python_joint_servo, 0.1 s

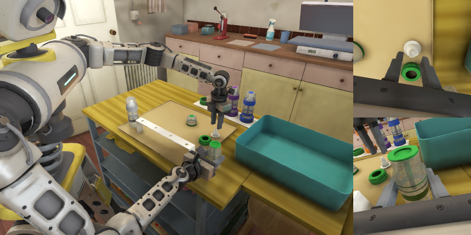R joints 24 10 -59 77 -42 -10 -111, 508 103 54, 72 67 -19, 68 -73 0, 51. L joints 78 36 -96 60 -92 74 49, 553 287 69, -1 0 -100, 42 -91 0, 33. Torso joints 461. Base. Camera 337 -503 603, 4 85 -53, 100 -6 -2
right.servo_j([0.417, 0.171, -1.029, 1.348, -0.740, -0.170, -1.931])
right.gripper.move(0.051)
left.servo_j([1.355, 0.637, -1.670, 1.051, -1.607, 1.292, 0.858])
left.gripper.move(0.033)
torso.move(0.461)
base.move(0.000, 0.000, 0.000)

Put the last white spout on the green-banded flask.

right.servo_j([0.416, 0.170, -1.028, 1.346, -0.742, -0.169, -1.931])
right.gripper.move(0.040)
left.servo_j([1.325, 0.620, -1.674, 1.022, -1.614, 1.262, 0.840])
